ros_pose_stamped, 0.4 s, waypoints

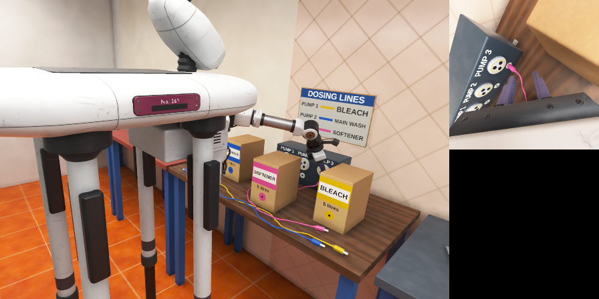R 874 -66 183, 54 -7 -84, -61 -72 -33, 34. Base. Camera -277 -638 624, 65 70 -30, 74 -67 5
pose: {position: {x: 0.8738, y: -0.0661, z: 0.1829}, orientation: {x: -0.886, y: 0.368, z: -0.272, w: 0.075}}
gripper: {position: 0.0344}
base: {forward: 0.0000, left: 0.0000, turn_left: 0.000}

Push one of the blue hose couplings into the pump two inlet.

pose: {position: {x: 0.7093, y: -0.0961, z: 0.1732}, orientation: {x: -0.818, y: 0.508, z: -0.270, w: 0.012}}
base: {forward: -0.0001, left: 0.0000, turn_left: 0.000}
